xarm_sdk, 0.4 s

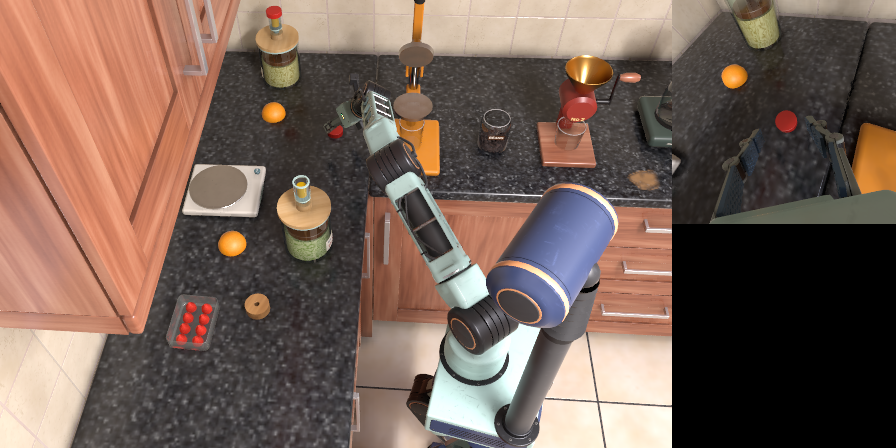R 526 -643 80, 46 -41 -79, -67 -74 0, 74. Base. Camera 66 735 1445, 21 -58 -78, -96 -29 -4
arm.set_servo_cartesian([526.0, -643.2, 79.6, -179.8, -37.9, -42.1])
arm.set_gripper_position(453)
base.move(0.0, 0.0, 0.0)

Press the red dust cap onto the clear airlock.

arm.set_servo_cartesian([544.5, -663.7, 42.1, -179.9, -37.9, -42.0])
